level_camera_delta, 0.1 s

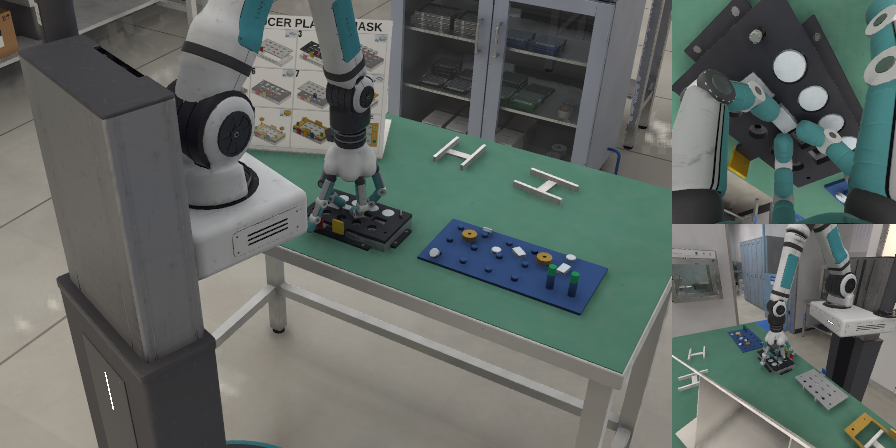R 20 889 1377, 0 100 0, 85 0 -53, 23, tips 0 -20 133, 94 -31 143, 12 15 133, -12 15 132, -96 -31 143. Base. Camera 919, 0 56 83, 100 1 0

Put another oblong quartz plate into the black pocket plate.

R503493499500498500502t500499500i500500500m500501500r500501500l497499498
